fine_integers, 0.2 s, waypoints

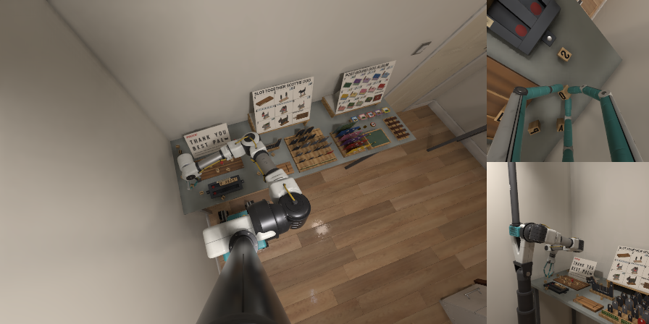R 376 237 39, -18 21 -96, -13 96 23, 16, tips 0 -18 199, 5 3 199, -17 10 199. Base. Camera 31 -21 1145, 34 -11 -93, -31 -95 0
37573,23692,3911,2241,-29508,-3358,1601,0,-1799,19865,472,313,19856,-1662,1031,19918,0,0,0

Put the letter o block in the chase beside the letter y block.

37157,24070,3073,6862,-33508,1374,124,0,-1356,19733,397,327,19753,-1172,318,19719,-11,-1,-2
